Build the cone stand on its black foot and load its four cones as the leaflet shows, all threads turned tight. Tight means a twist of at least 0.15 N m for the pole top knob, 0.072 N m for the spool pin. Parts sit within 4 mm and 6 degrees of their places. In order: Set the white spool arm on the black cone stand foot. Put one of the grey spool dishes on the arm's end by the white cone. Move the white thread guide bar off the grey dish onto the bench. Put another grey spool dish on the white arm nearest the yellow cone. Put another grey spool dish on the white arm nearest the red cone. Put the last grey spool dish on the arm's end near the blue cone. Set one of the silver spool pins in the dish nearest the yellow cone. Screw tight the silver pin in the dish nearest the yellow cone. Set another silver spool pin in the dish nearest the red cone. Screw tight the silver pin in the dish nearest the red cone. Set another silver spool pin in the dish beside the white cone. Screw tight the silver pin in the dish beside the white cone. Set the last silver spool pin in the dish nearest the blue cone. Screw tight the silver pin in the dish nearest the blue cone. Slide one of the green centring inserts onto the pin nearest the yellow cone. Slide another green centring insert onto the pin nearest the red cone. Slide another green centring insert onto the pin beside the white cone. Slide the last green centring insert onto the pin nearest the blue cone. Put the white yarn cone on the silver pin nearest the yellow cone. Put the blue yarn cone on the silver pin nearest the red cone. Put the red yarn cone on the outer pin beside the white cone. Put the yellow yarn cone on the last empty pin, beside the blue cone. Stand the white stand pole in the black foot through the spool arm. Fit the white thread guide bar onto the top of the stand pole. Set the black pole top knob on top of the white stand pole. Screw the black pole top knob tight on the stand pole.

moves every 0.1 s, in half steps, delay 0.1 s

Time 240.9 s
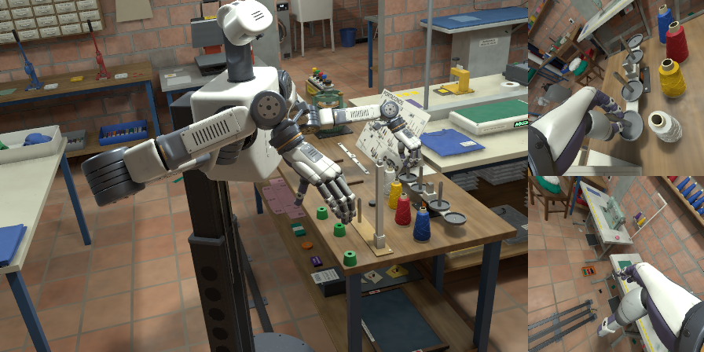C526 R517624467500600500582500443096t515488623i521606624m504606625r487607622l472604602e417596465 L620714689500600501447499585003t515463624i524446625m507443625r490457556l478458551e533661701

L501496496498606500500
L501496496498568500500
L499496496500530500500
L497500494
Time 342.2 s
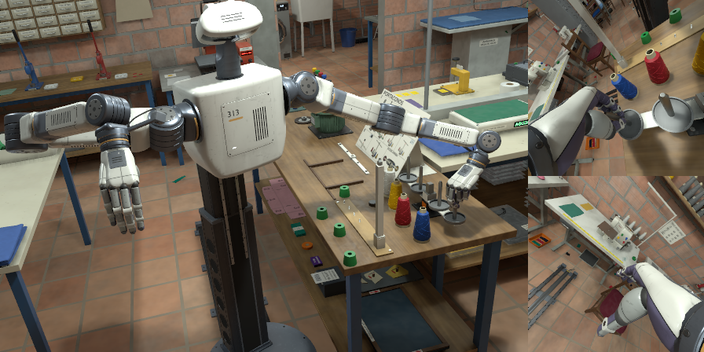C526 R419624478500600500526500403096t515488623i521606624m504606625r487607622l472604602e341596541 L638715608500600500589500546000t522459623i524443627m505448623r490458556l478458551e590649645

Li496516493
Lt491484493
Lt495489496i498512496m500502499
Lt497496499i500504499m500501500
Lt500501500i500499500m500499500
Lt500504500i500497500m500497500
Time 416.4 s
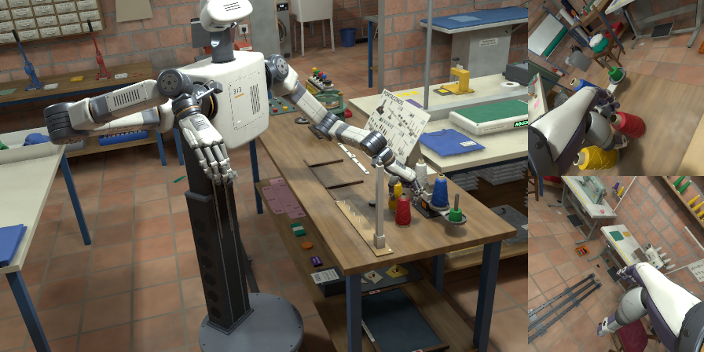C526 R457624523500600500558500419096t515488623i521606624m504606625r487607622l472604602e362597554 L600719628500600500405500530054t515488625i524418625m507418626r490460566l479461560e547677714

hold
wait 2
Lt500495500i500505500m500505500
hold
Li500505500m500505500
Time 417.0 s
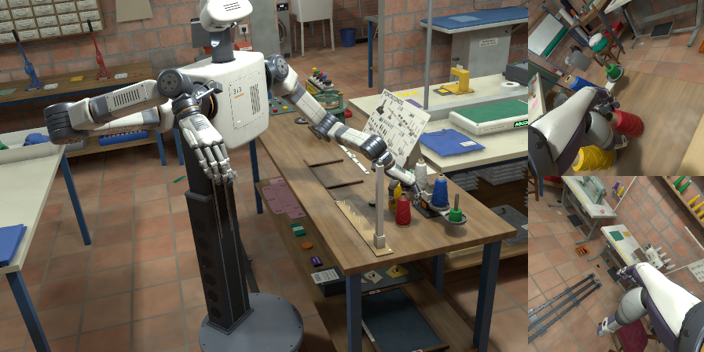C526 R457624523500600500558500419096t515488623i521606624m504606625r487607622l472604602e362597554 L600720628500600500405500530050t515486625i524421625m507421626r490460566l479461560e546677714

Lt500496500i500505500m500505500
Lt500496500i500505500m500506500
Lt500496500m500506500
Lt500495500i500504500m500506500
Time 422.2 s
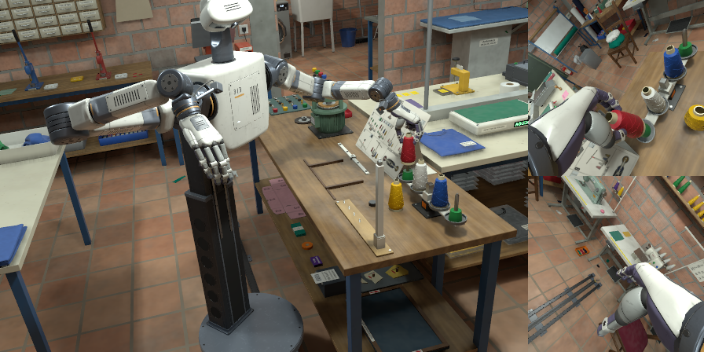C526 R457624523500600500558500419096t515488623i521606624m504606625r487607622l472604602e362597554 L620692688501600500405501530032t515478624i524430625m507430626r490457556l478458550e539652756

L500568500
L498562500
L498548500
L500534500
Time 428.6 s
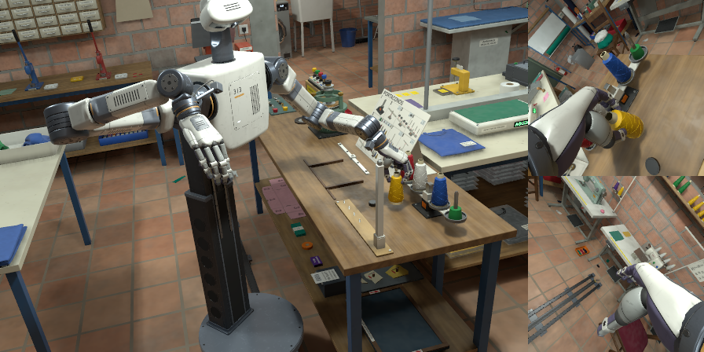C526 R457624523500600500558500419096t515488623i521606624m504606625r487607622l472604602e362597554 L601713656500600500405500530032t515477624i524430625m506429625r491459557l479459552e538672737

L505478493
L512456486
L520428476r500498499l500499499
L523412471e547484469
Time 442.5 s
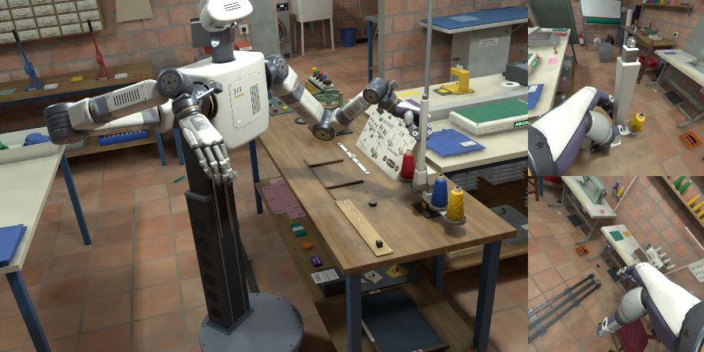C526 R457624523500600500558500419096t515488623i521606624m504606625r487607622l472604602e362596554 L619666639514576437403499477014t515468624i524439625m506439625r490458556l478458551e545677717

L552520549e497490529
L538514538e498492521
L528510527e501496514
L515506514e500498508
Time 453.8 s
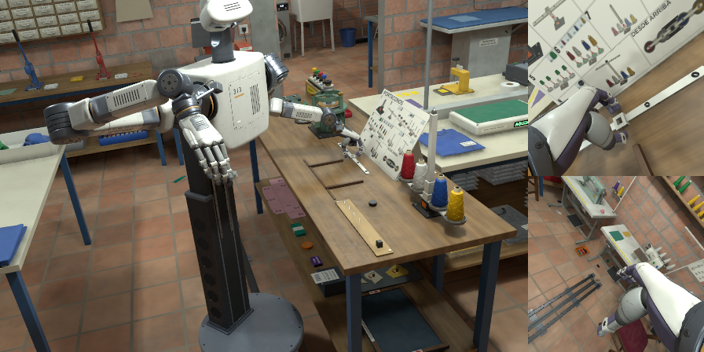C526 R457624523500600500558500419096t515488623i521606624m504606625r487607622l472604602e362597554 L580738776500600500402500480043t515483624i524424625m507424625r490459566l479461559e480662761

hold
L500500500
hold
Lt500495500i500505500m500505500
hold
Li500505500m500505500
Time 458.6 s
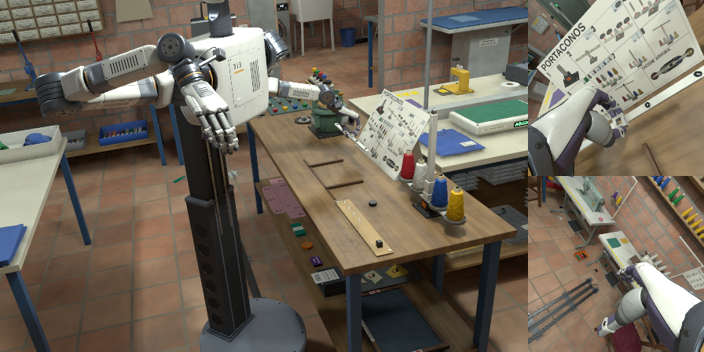C526 R466602509500600499562499422096t515488623i521606624m504606625r487607622l472604602e370575535 L578710768500600500403500476022t515473624i524436625m507436625r489457556l478459551e476637750

B544459528
B546454530
L500498498 B549451532
B550449533
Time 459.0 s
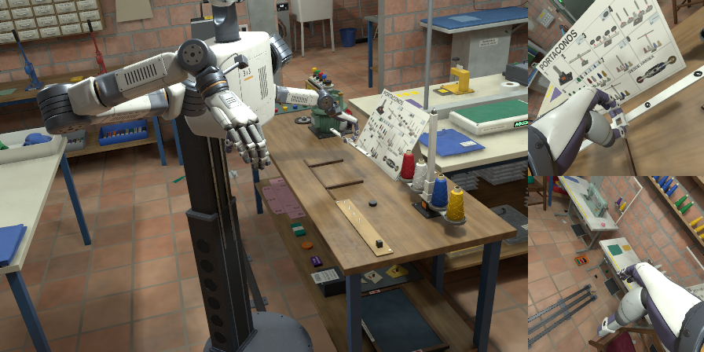C526 R484603485500600500569500427096t515488623i521606624m504606625r487607622l472604602e386575503 L573710752500600500405500468022t515473624i524436625m507436625r489457556l478459551e473637726

B549445533
B547445533
B545446532
B542447531
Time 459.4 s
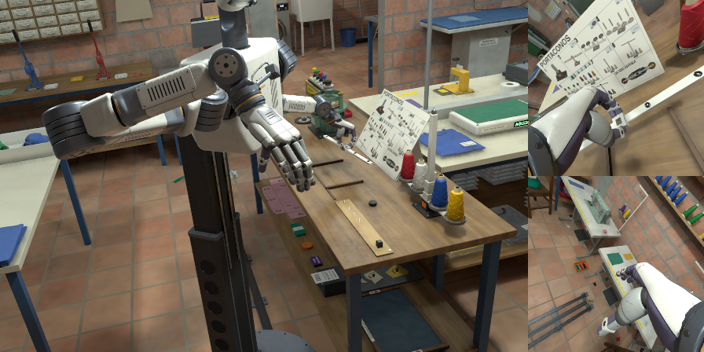C526 R501603462500600500574500433096t515488623i521606624m504606625r487607622l472604602e399575476 L567710735500600500408500460022t515473624i524436625m507436625r489457556l478459551e471637705

B537449529
B533453527
B528459523
B523465519
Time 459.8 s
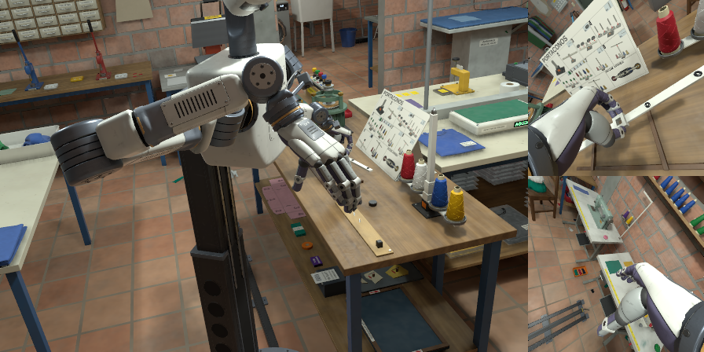C526 R519603438500600500580500440096t515488623i521606624m504606625r487607622l472604602e419575440 L560710717500600500412500452022t515473624i524436625m507436625r489457556l478459551e467637674

Lt504471489 B518473515
B513480511
B506489506
hold
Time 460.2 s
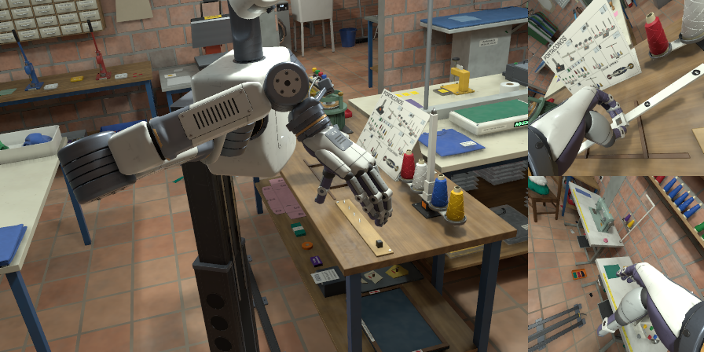C526 R525603430500600500582500443096t515488623i521606624m504606625r487607622l472604602e425575429 L558710709500600500414500449022t516473624i524436625m507436625r489457556l478459551e466637665

hold
hold
hold
hold
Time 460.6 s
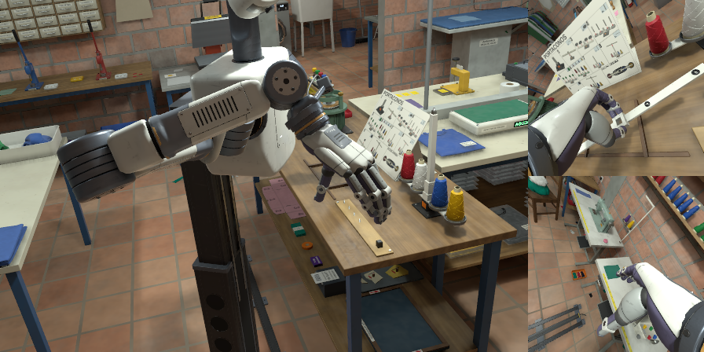C526 R525602431500600500582500443096t515488623i521606624m504606625r487607622l472604602e425575429 L557710710500600500414500449022t516473624i524436625m507436625r489457556l478459551e465637664

hold
hold
hold
hold
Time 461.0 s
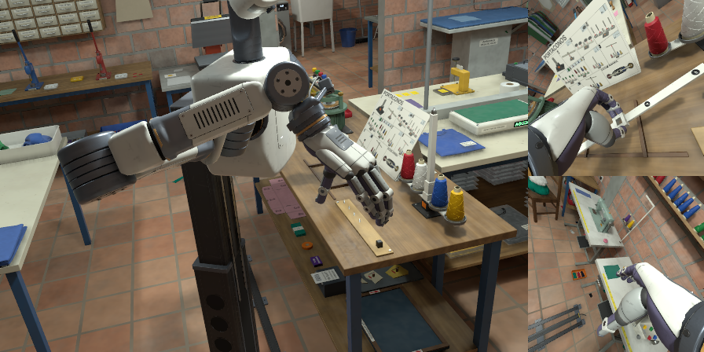C526 R525603430500600500582500443096t515488623i521606624m504606625r487607622l472604602e425575428 L558710710500600500414500449022t516473624i524436625m507436625r489457556l478459551e465637664

hold
hold
L504476489
L506452478e487506486
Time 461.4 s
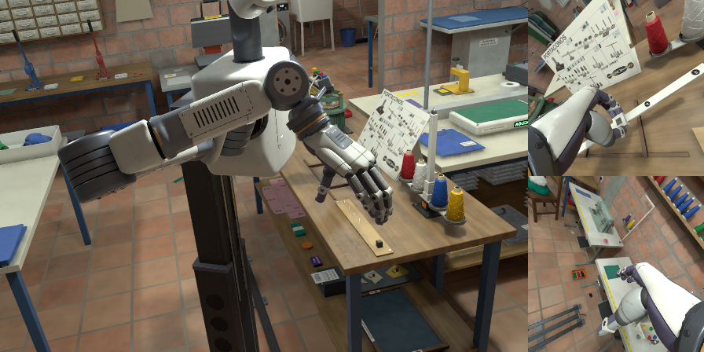C526 R525603430500600500582500443096t515488623i521606624m504606625r487607622l472604602e425575428 L558709709500600500414500449022t516473624i524436625m507436625r489457556l478459551e465637664

L510424468e485514476
L511410461t502472490m498513495e488526468
L514396457e492516479
L516392454e501520482
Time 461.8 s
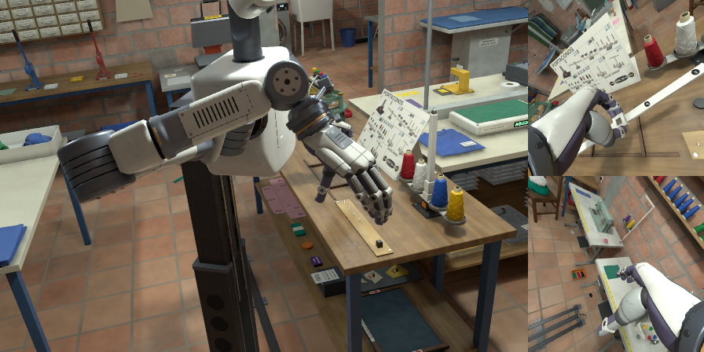C526 R525603430500600500582500443096t515488623i521606624m504606625r487607622l472604602e425575428 L560692702500600500414500449022t516473624i524436625m506436625r489457556l478459551e463641659

L515390452e506508497
L515390452e508496513
L515388452e513486524
L516390454e530502521
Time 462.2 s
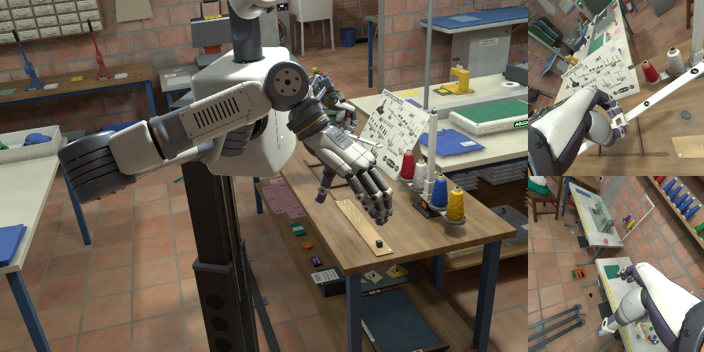C526 R525603430500600500582500443096t515488623i521606624m504606625r487607622l472604602e425575428 L563670693500600501414500449022t516473624i524436625m505436625r489457556l478459551e464641660

L516390454498502500500e539502523
L517390452e543492537
L519390452
L523396449500502502500
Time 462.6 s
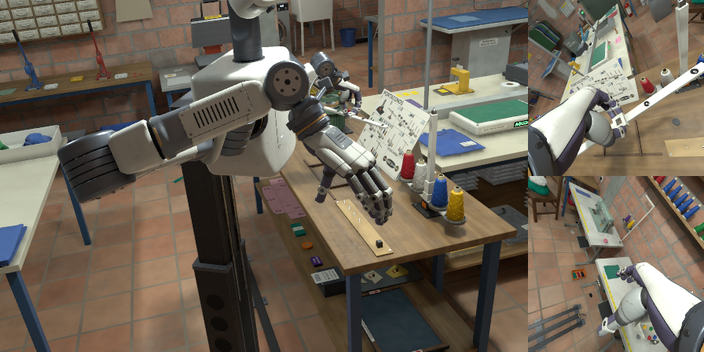C526 R525603430500600500582500443096t515488623i521606624m504606625r487607622l472604602e425575428 L566649684500600500414500449022t516473624i524436625m505436625r489457556l478459551e472639666

L540410440500504500500
L558430430500506500500
L575458425500506500500
L587482423500508502500t501472490i498515495e597450551
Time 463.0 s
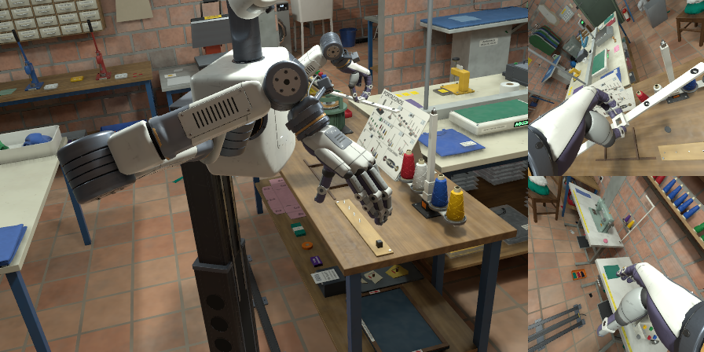C526 R525603430500600500582500443096t515488623i521606624m504606625r487607622l472604602e425575428 L576635671500600500412500452022t516473624i524436625m505436625r489457556l478459551e488632678

L593496421498510500500e596444543
L596500425498510500500
L600500434500512500500
L606498446500514500500
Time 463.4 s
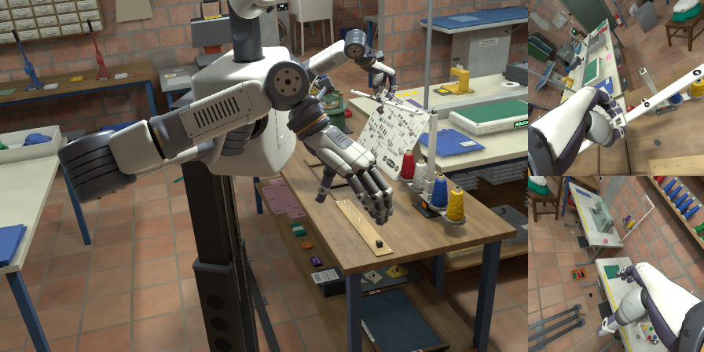C526 R525603430500600500582500443096t515488623i521606624m504606625r487607622l472604602e425575428 L595635657499600500409499458022t515473624i524436625m505436626r489457556l478459551e507620685

L613498461500516498500
L615500472500518498500
L612500479500520498500
L603498485498518498500
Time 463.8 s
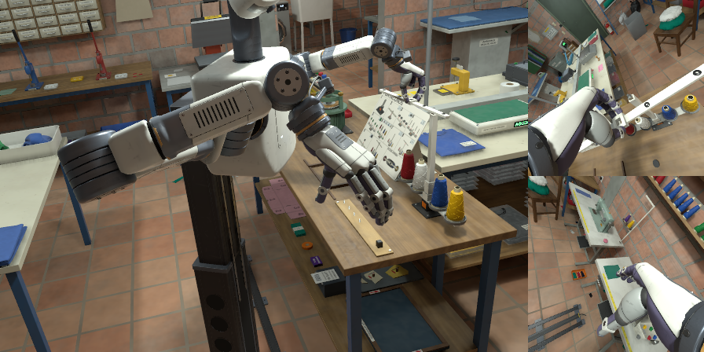C526 R525603430500600500582500443096t515488623i521606624m504606625r487607622l472604602e425575428 L617635650499600501405499469022t515473624i524436625m505436626r489457556l478459551e525604687

L585498488498516498500
L564498492500512498500
L536498495
hold
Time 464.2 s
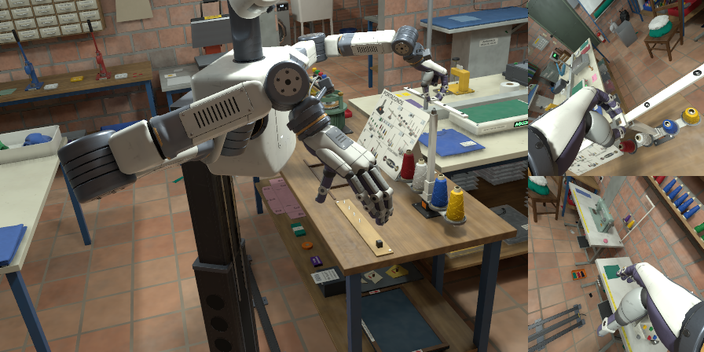C526 R525603430500600500582500443096t515488623i521606624m504606625r487607622l472604602e425575428 L630635648499600501403499477022t515473624i524436625m505436626r489457556l478459551e535591686

hold
hold
hold
hold
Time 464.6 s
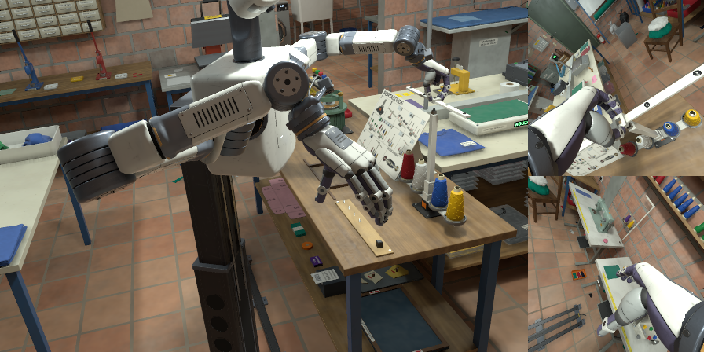C526 R525603431500600500582500443096t515488623i521606624m504606625r487607622l472604602e425575428 L630634649500600500403500477022t515473624i524436625m505436626r489457556l478459551e535591686

hold
L497514496504500499500
L495526497506500499500
L495530497
L500524500
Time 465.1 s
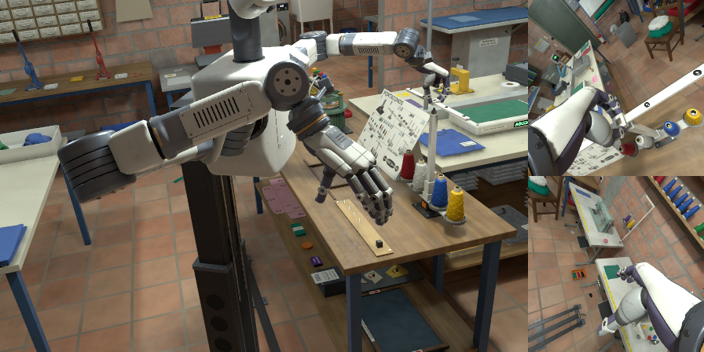C526 R525603430500600500582500443096t515488623i521606624m504606625r487607622l472604602e425575429 L630638648500600503403501477022t515473624i524436625m505436626r489457556l478459551e535591686

L500524500
L500524502
L500522500500498500500
L500520500500496500500
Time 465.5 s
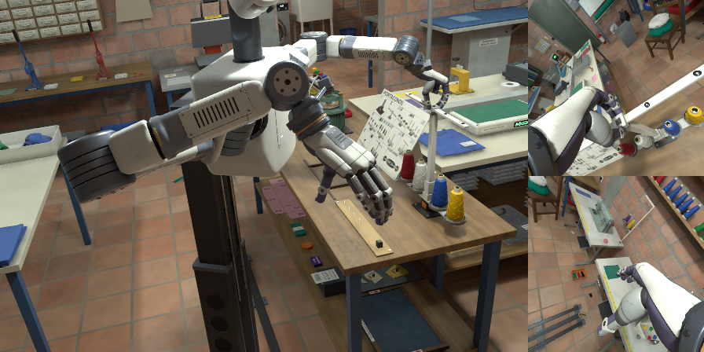C526 R525603430500600500582500443096t515488623i521606624m504606625r487607622l472604602e425575429 L630643648500600503403501477022t515473624i524436625m505436626r489457556l478459551e535591686

L500516500502496500500
L500508500
hold
hold
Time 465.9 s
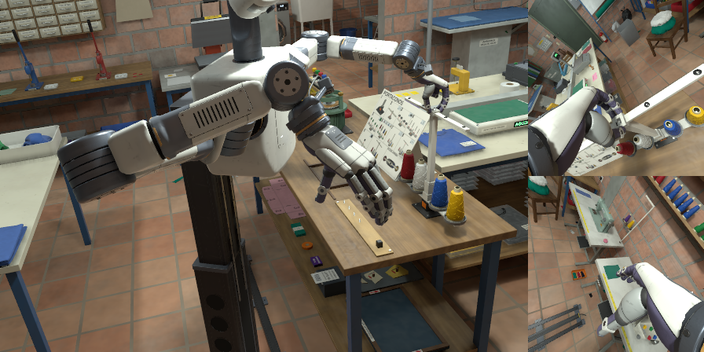C526 R525603430500600500582500443096t515488623i521606624m504606625r487607622l472604602e425575429 L630645648501600504403501475022t515473624i524436625m505436626r489457556l478459551e535591686

hold
Lt502479493i498511496m500511495
Lt501493499i499504499m500504499
L500500500t500501500i500499500m500499500
L498498502t500503500i500497500m500497500
L494484511498496500500t500504500i500495500m500495500
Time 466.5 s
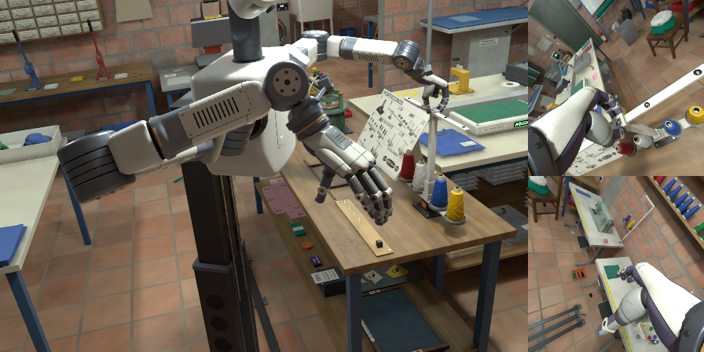C526 R525603430500600500582500443096t515488623i521606624m504606625r487607622l472604602e425575429 L630645648500600504403501475024t515475624i523436625m506435626r489457556l478459551e535591686

L489470527498492500500t500510500i500488500m500487500r500502504l500500503
L476468557498482498500t500508500i500490500m500490500r500501504l500501503e459544512
L463476584500474500500t500505500r500502507l501502506e445560512
L445484596500466500500t501500500r500500504l501501504
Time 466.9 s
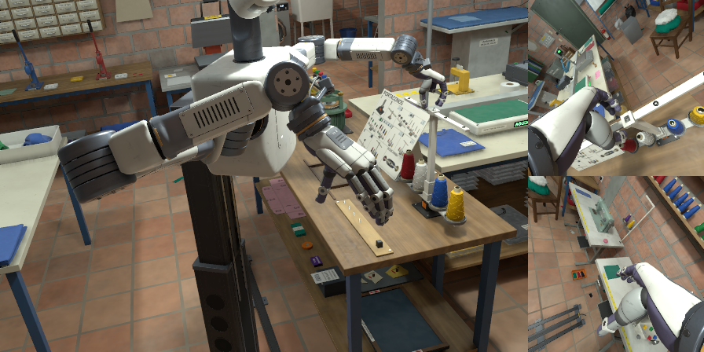C526 R525603430500600500582500443096t515488623i521606624m504606625r487607622l472604602e425575428 L627640655501600502405501467044t515483624i523424625m506423626r490458559l478459553e528599687

L433484590500462500500r500500504l500500503
L422492572500458500500r500500502l500500502
L414502553498458500500r500500502
L412530531498460500500e433552492
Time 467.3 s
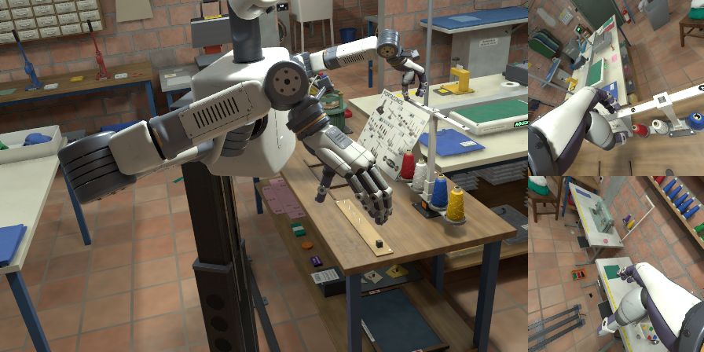C526 R525603431500600500582500443096t515488623i521606624m504606625r487607622l472604602e425575428 L613638672500600502417501444044t515483624i523423625m506423626r490459564l478460558e516614687

L417560515500464500500r500500501l501500501e433548488
L437590502500474500500r500501501e441540487
L458608494500484500500l501500501e451536487
L471618487500490502500r500501501e461528489
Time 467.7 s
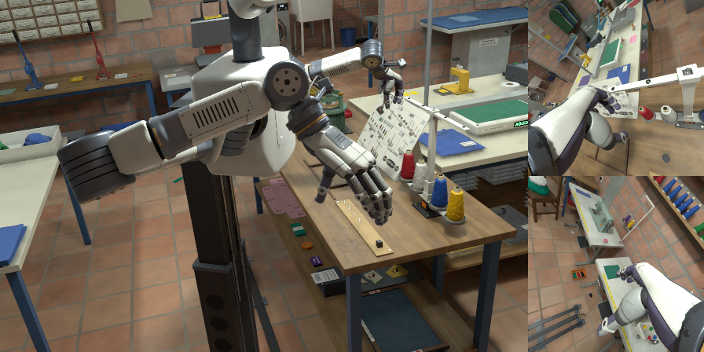C526 R525603430500600500582500443096t515488623i521606624m504606625r487607622l472604602e425575428 L598650674500600501431501428044t515483624i523423625m506423626r490459565l479460559e504622685

L475618484500492500500e467524488
L475620484498492500500
L475618484498492500500
L475618484500492500500e483532483
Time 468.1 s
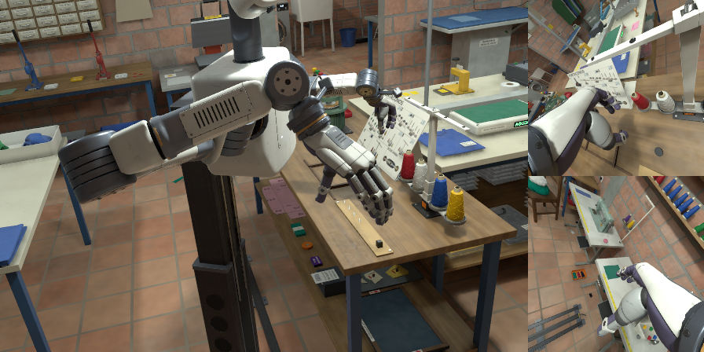C526 R525603430500600500582500443096t515488623i521606624m504606625r487607622l472604602e425575428 L593674672500600501435500424044t515483624i523423625m506423626r490460566l479461559e498628682

L475618486500492500500e486534480
L473620487500492500500e485540476
L475618484500490500500e486548470
L475616484500492498500e487550466
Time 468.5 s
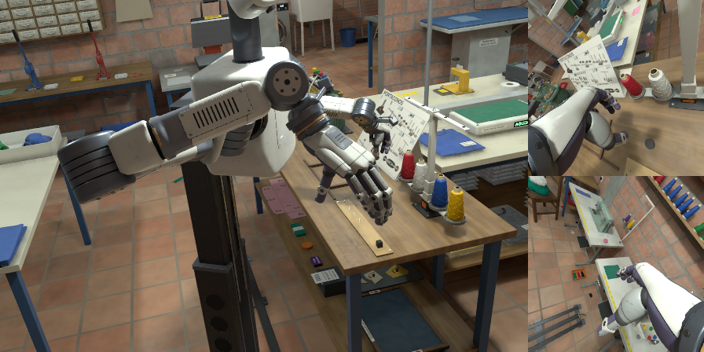C526 R525603430500600500582500443096t515488623i521606624m504606625r487607622l472604602e425575428 L588697669499600501440500420044t515483624i523423625m506423626r490460566l479461559e496635677

L475616484500492498500e488552459
L473614487500492500500e488552457
L477602486500492500500e492550459
L482584489500494500500e495540464
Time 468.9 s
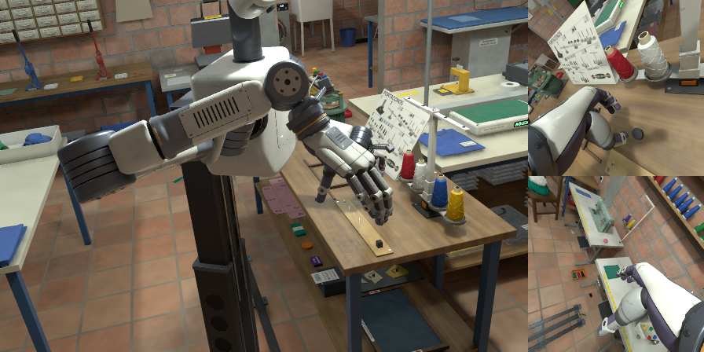C526 R525603430500600500582500443096t515488623i521606624m504606625r487607622l472604602e425575428 L583719666500600501444500417044t515483624i523423625m506423626r490460566l479461559e494645669

L486562492
L493534497500498500500
L498512498
hold
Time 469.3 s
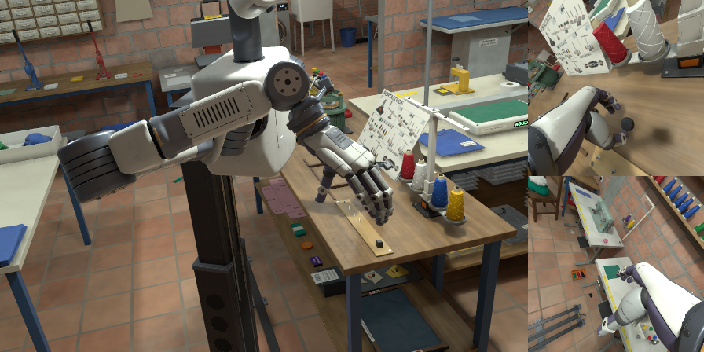C526 R525603430500600500582500443096t515488623i521606624m504606625r487607622l472604602e425575428 L581730664500600500446500416044t515483624i523423625m506423626r490460566l479461559e494649665

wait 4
L500500502
hold
hold
hold
L500518500
